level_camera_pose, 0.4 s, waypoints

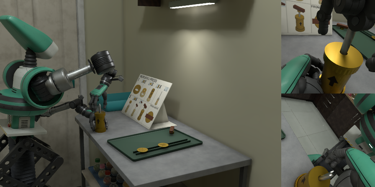R -232 441 1647, -2 100 2, -63 0 -78, 70, tips 11 4 124, 26 90 125, 6 89 125, -10 41 58, -22 40 52. L -231 559 1648, 29 68 -67, -92 1 -39, 39, tips 14 -10 124, 15 -83 125, 6 -44 69, -10 -41 61, -21 -40 56. Base. Camera 1424, 0 21 98, 100 0 0
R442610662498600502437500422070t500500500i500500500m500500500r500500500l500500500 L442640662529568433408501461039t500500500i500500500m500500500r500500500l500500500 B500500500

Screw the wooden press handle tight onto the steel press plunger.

R452598660499600500480500402041t504514501i497485500m500484500r500500508l501499508 L442640662529568433408501461023t502476497i502525497m500500496r500499497l500500497
